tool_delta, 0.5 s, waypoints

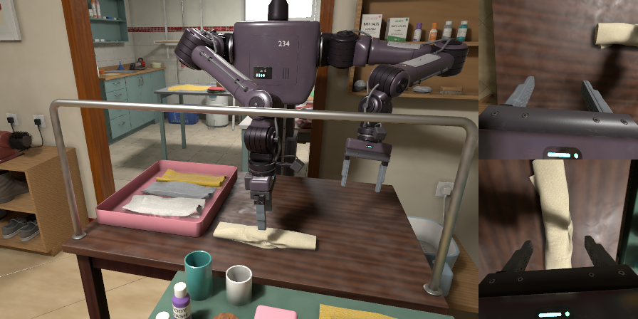R 66 433 742, 7 100 -1, -24 0 -97, 87. L 330 377 808, -14 96 -23, -96 -8 25, 79. Base. Camera 510, 0 35 94, 100 0 0

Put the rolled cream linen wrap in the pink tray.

R497503565500500500500 L500500501500500500500 B500500500
